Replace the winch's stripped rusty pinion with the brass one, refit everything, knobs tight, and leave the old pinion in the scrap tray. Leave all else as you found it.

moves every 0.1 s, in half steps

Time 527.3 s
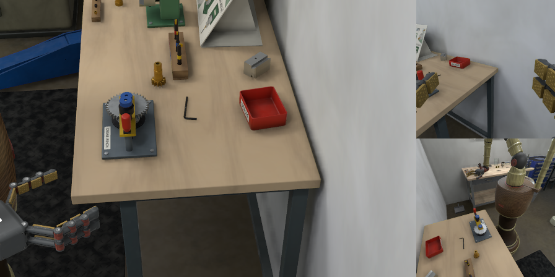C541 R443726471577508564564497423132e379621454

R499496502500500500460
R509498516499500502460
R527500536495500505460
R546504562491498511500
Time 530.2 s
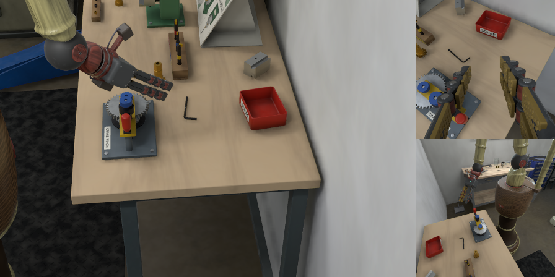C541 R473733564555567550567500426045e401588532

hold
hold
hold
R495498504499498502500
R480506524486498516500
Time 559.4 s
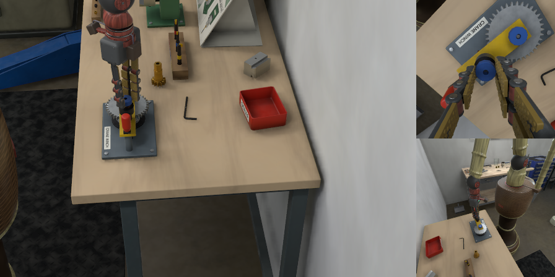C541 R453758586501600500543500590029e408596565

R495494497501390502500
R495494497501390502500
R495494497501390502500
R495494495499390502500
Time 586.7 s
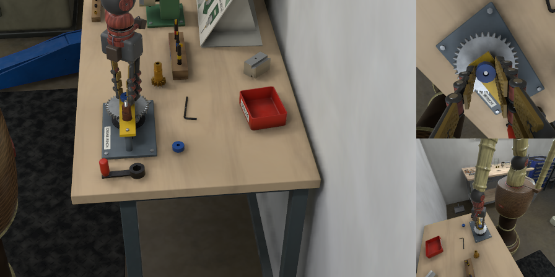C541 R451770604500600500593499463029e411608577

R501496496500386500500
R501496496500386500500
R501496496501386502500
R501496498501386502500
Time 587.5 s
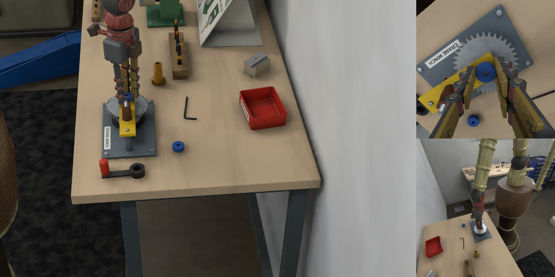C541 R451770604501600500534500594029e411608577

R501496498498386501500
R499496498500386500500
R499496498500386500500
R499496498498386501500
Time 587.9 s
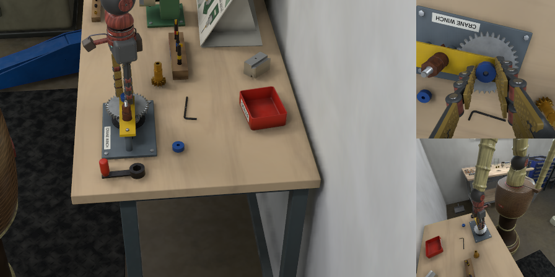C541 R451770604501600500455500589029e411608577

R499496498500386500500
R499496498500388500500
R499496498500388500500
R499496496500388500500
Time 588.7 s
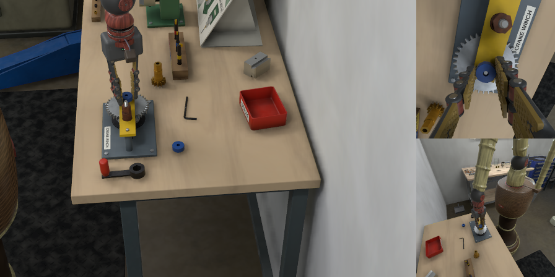C541 R451770604501600500412501452029e411607577

R499496496498386501500
R499496496498386501500
R499496496500388500500
R499496496500388500500
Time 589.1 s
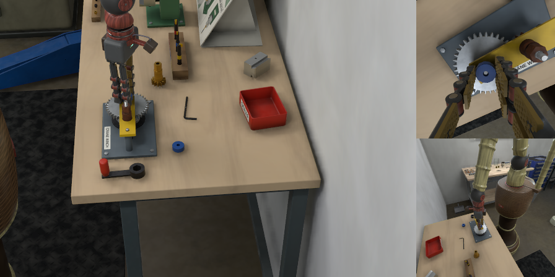C541 R451770604501600500474501404029e411607577

R499496496498386501500
R499496496498392501513
R499496496498428501500
R501496496498466501500
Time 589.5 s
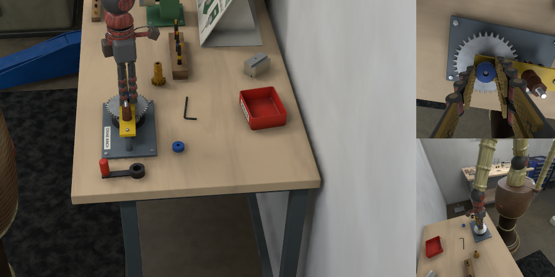C541 R451770604501600500535500406029e411607577

R501496496498488501500
hold
R498496499500500500500
R498498499
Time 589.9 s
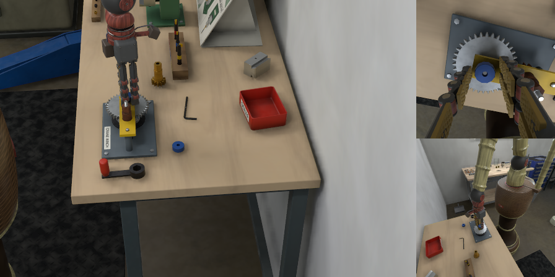C541 R451770604500600500537500407042e411607577

hold
hold
hold
R499496496500546500500
R499496496500592500500
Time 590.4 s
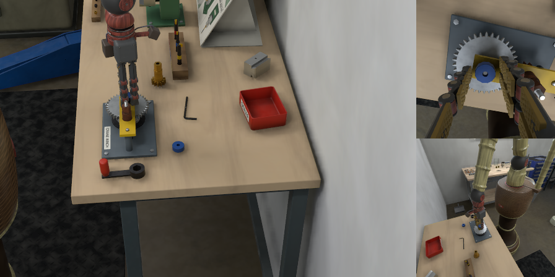C541 R451770604500600500527500404042e411607577

R499496498500616500500
R499496498499618498500
R498496499499618498500
R497498497500616500500
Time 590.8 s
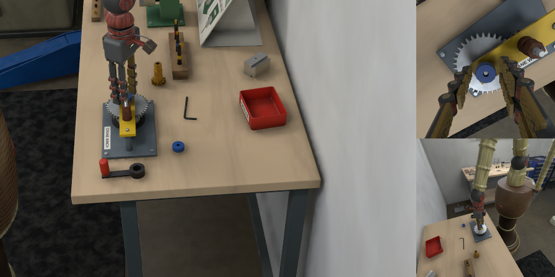C541 R451770604501600500447500415042e410607577

R499498496500616500500
R499498496500616500500
R499496498499618498500
R498496499499618498500
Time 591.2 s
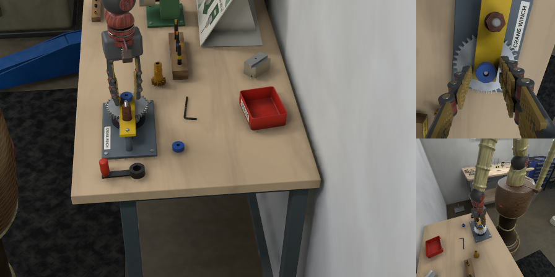C541 R451770604500600500402500481042e410608577

R497496497500616500500
R497498497500616500500
R499498496500618500500
R499498496500618500500
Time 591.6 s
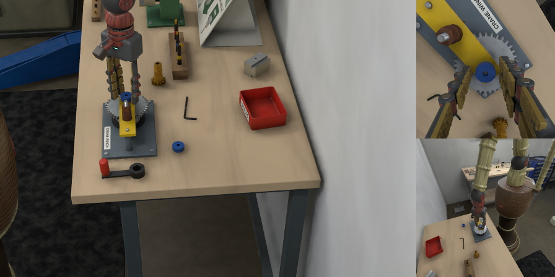C541 R451770604500600500420500560042e410608577

R499496496499616498500
R499496498499616498500
R498496499500616500500
R499496498502618499500
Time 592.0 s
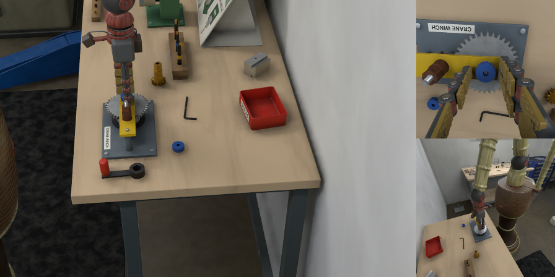C541 R451770604500600499491501600042e410608577

R499498496499618498500
R499498496499616498500
R498496499500616500500
R499496498502618499500
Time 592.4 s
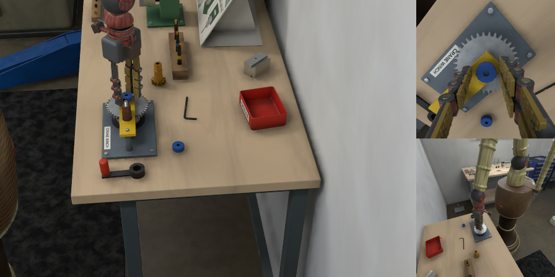C541 R451770604500600499567500574042e410608577

R499496498500618500500
R499496496499616498500
R499496498499616498500
R499496498499616498500
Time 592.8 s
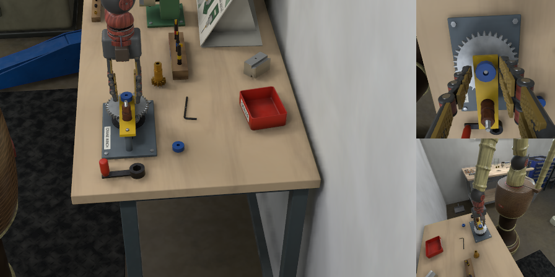C541 R451770604500600499600500500042e410608577

R499496498500616500500
R499498498502610499480
R499498496501576498500
R497496497499536498500
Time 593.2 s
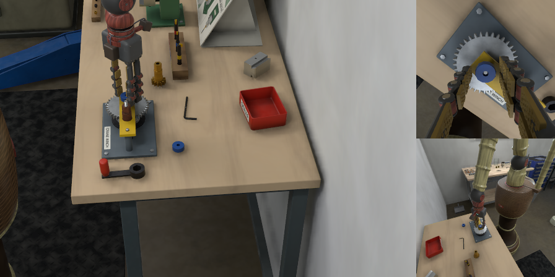C541 R451770604500600500575500434042e410608576

R498496499500510500500
hold
hold
R499496496500500500500
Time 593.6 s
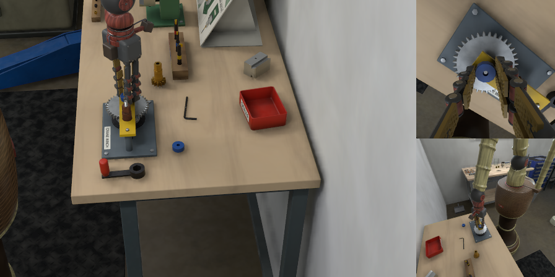C541 R451770604500600500572500430030e410608577

hold
hold
R499496496500454500500
R499496496500408500490
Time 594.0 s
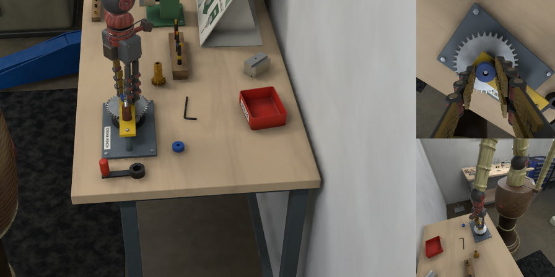C541 R451770604501600500579499438029e410608577

R499496496500384500500
R497496497501384502500
R498496499501384502500
R497496497500384500500
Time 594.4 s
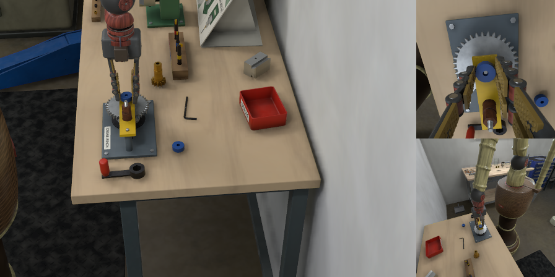C541 R451770604501600500599499515029e410608577

R497496497501382502500
R497496497501382502500
R497496497501384502500
R497496497499384502500
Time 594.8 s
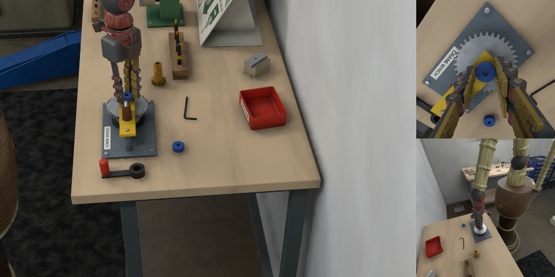C541 R451770604501600500555499583029e410608576

R497496497498382501500
R497496497499382502500
R497496497499384502500
R497496497498384501500
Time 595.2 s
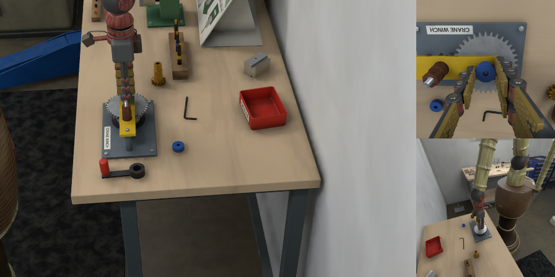C541 R451770604501600500475500597029e410608576

R497496497498382501500
R497496497498382501500
R497496497498384501500
R497496497498384501500
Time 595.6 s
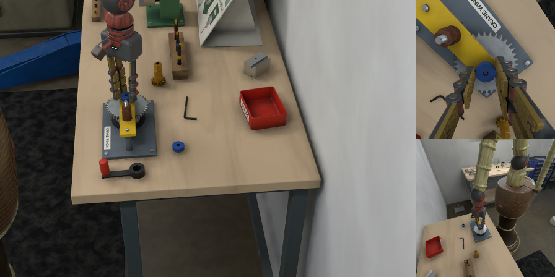C541 R451770604501600500412500547029e410608576

R497496497498384501500
R497496497498382501500
R497496497498382501500
R497496497500384500500
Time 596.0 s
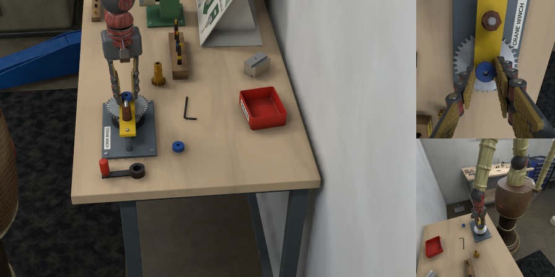C541 R451770604501600500406501466029e410607577

R497496497501384502500
R499496496499382502500
R499496496498382501500
R499496496500384500500
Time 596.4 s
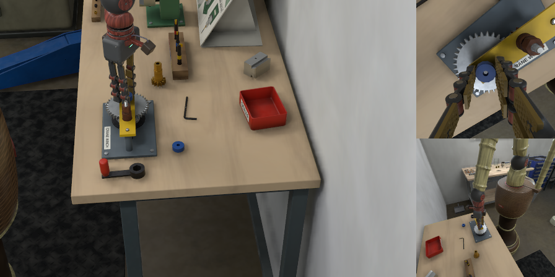C541 R451769604501600500462500408029e410607576

R499496496498384501500
R499496496498390501513
R499496496500424500500
R499496496500464500500
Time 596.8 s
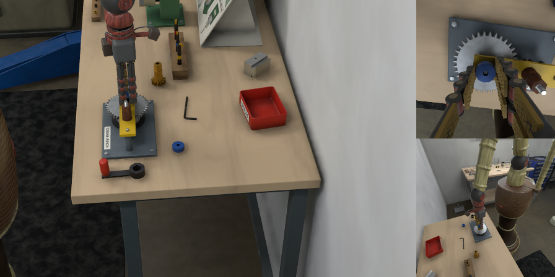C541 R451769604501600500532500405030e410607576

R499496496498488501500
hold
hold
hold
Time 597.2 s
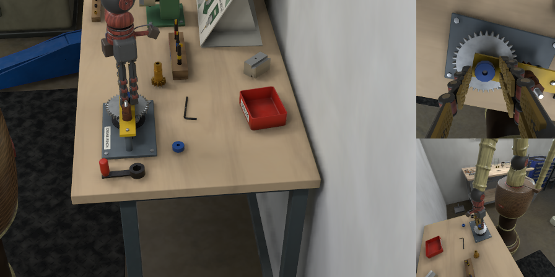C541 R451769604500600500537499407042e410607577

hold
hold
R498498499500546500500
R498498499500592500500
R499498498499616498500
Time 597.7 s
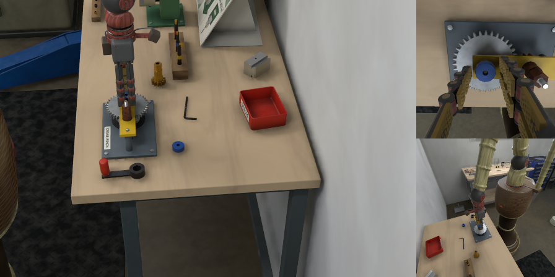C541 R451770604500600499507499400042e410608577

R501496498499616498500
R499496498501616498500
R499496496502618499500
R499496496500618500500
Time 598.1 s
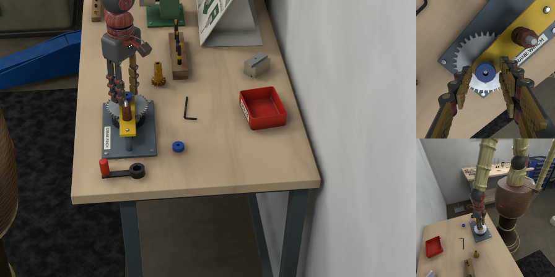C541 R451769604501600500431500428042e410608576

R499496496500616500500
R499498498499616498500
R498498499499616498500
R498496499500616500500
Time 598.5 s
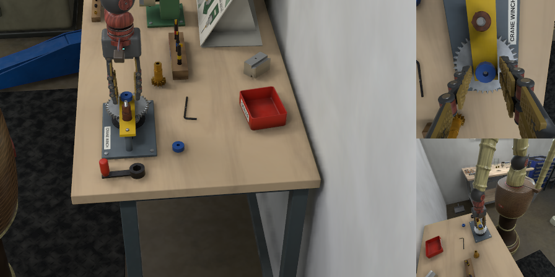C541 R451770604501600500400501502042e409608577

R499496496500618500500
R501496496500618500500
R499498496500616500500
R499498498500616500500
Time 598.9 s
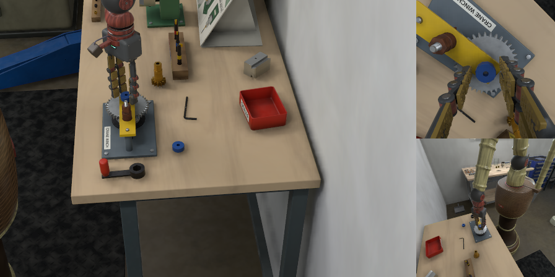C541 R451769604500600500434500575042e410608576

R498496499499616498500
R499496498499616498500
R497496497500616500500
R499498496502618499500
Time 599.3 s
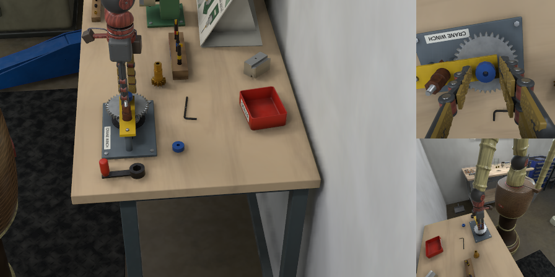C541 R451769604500600499511501599042e409608576

R499498496499618498500
R499496496499616498500
R499496498500616500500
R499496498502616499500
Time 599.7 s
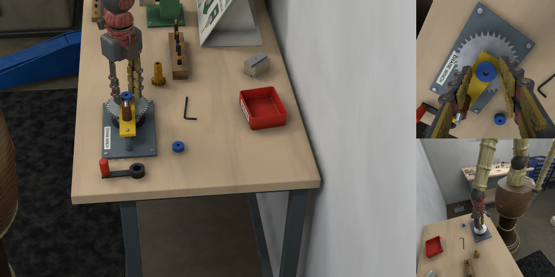C541 R451769604500600500581500559042e409608576

R499498498500616500500
R498496499499618498500
R498496499499618498500
R497496497499616498500
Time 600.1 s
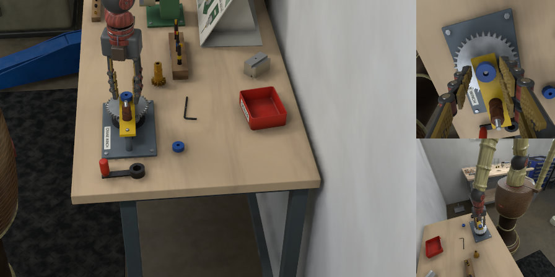C541 R451769604501600500598499479042e409608576

R499498496500608500480
R499498498500574500500
R499498498500536500500
R499496498500512500500
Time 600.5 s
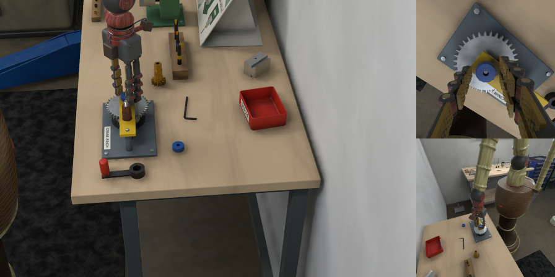C541 R451769604500600499573500431042e409608576

R499496496
hold
hold
hold
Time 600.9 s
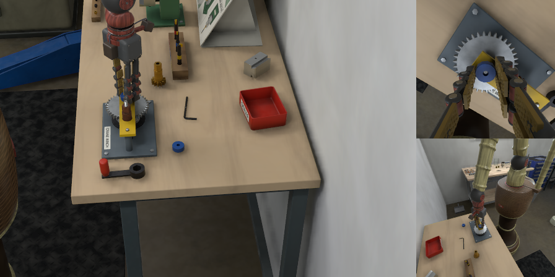C541 R451769604500600499572500430030e409608576

hold
hold
R497498497502500499490
hold
hold
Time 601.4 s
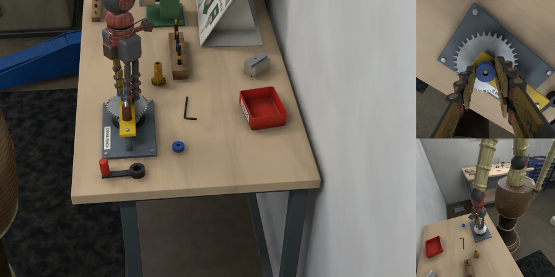C541 R451769604500600500572500430029e409608576

R497496497500500500500
hold
hold
hold
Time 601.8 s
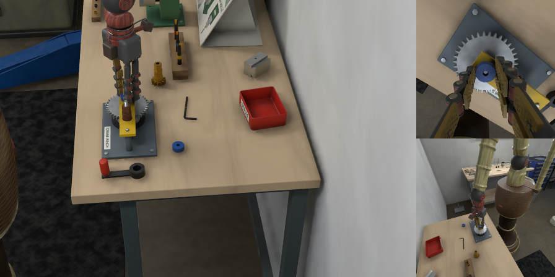C541 R451769604500600500572500430029e409608576

R496496495500454500500
R496496495500406500500
R497496497500384500500
R497496497501382502500
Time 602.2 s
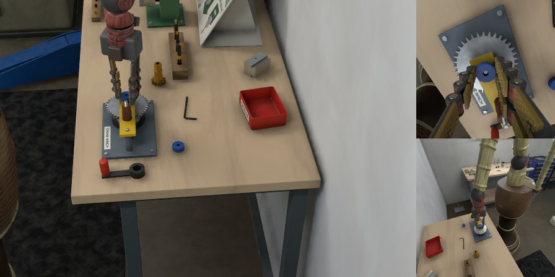C541 R451769604501600500599499484029e409608576

R497496497501382502500
R497496497501382502500
R497496497501382502500
R497496497501382502500
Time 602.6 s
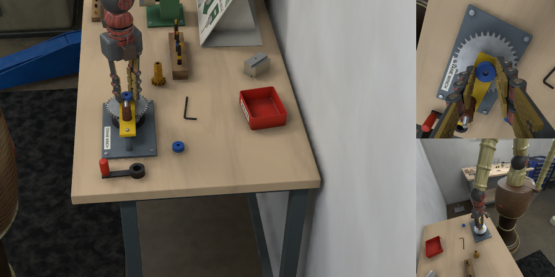C541 R451769604501600500578499562029e409608576

R497496497499382502500
R497496497499382502500
R496496495499382502500
R496496495499382502500
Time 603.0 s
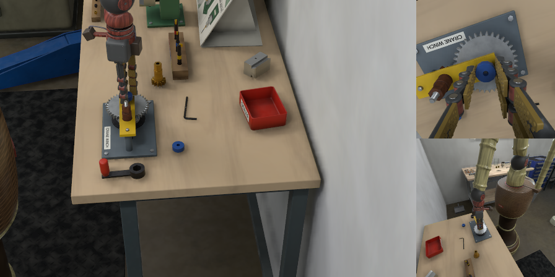C541 R451769604501600500506499600029e409608576

R496496495499382502500
R496496495498382501500
R496496495498382501500
R496496495498382501500
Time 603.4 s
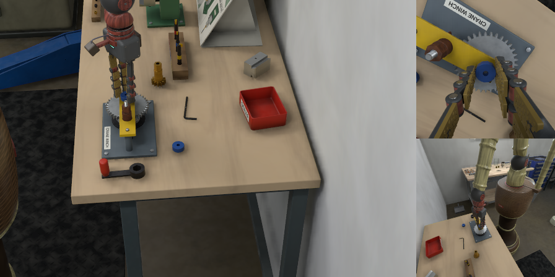C541 R451769604501600501430500572029e409607576

R496496495498382501500
R496496495498382501500
R496496495498382501500
R496496495498382501500
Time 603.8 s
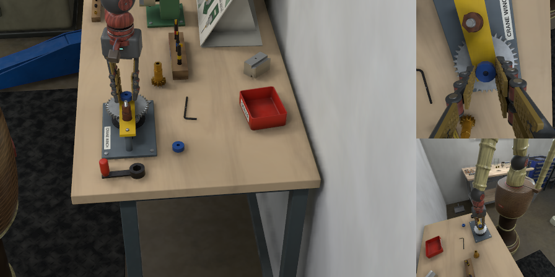C541 R451769604500600501400500497029e409607576

R496496495498382501500
R496496495498382501500
R496496495498382501500
R496496495498382501500
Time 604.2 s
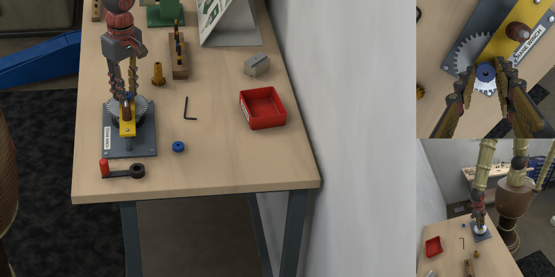C541 R451769604500600500435500424029e409607576

R496496495500382500500
R496496495500382500500
R496496495498382501500
R496496495500390500513
